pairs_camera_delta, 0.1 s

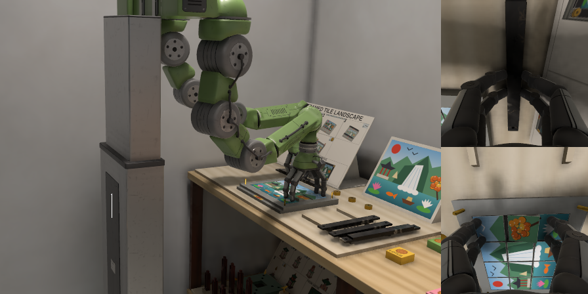R 286 159 1728, -3 97 22, -89 8 -45, 110, tips 18 -63 147, 18 63 147, -18 63 147, -18 -62 147. L 310 112 2020, -3 97 22, 88 -8 47, 21, tips 18 18 146, 18 -19 146, -18 -19 146, -18 18 146. Base. Camera 581, 3 -97 -22

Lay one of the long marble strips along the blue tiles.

R: position x=+9 y=-12 z=+1 rotation rx=+0.0 ry=+0.1 rz=-0.1 grip=+1 index index_x=+0 index_y=+0 index_z=+0 middle middle_x=+0 middle_y=+0 middle_z=+0 ring ring_x=+0 ring_y=+0 ring_z=+0 | L: position x=+0 y=-11 z=-2 grip=-15 thumb thumb_x=+0 thumb_y=-14 thumb_z=-6 index index_x=+0 index_y=+18 index_z=-7 middle middle_x=+0 middle_y=+20 middle_z=-8 ring ring_x=+0 ring_y=-19 ring_z=-8 | base forward=+0 left=+0 turn_left=+0.0
